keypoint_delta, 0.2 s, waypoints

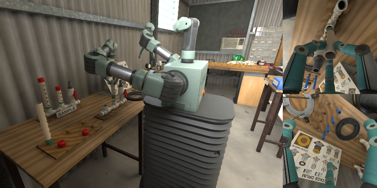R 66 138 1337, 0 100 0, -49 0 -87, 142, tips 0 -82 147, 71 41 147, -71 41 147. L -198 273 951, 0 100 -1, -88 -1 -47, 18, tips 0 18 145, 14 -8 145, -15 -10 146. Base. Camera 482, 0 35 94, 100 0 0

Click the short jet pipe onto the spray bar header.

R500500499499499500499499500 L500504499497500500505500504t500474483i466518472m534521471 B500500500
